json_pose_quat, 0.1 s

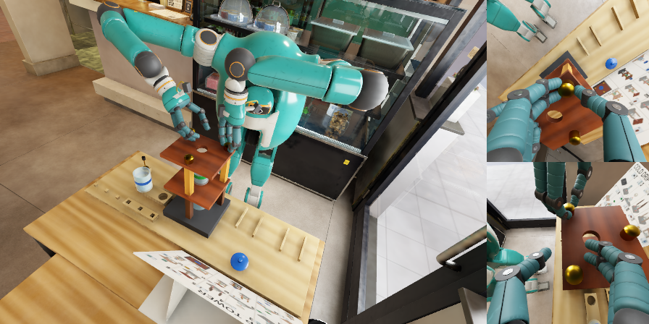R 374 -123 333, 16 75 -64, 98 -19 1, 50, tips 0 -34 146, 12 34 146, -12 33 146. L 401 -20 334, 0 0 -100, 79 61 0, 17, tips 0 17 145, 12 -17 146, -12 -17 146. Base. Camera 923 95 751, -74 -9 -67, -25 96 15
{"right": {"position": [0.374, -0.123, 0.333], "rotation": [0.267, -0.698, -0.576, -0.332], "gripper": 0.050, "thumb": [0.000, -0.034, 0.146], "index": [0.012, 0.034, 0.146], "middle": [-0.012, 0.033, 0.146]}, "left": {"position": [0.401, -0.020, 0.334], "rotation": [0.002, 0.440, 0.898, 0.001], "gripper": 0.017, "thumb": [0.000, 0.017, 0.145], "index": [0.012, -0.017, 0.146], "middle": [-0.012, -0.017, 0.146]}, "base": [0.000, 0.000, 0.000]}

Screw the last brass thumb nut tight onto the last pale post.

{"right": {"position": [0.373, -0.123, 0.331], "rotation": [0.270, -0.700, -0.575, -0.328], "middle": [-0.012, 0.032, 0.147]}, "left": {"position": [0.402, -0.021, 0.334], "rotation": [0.002, 0.636, 0.772, 0.000], "gripper": 0.003, "thumb": [0.000, 0.007, 0.141], "index": [0.012, -0.011, 0.144], "middle": [-0.012, -0.010, 0.144]}}
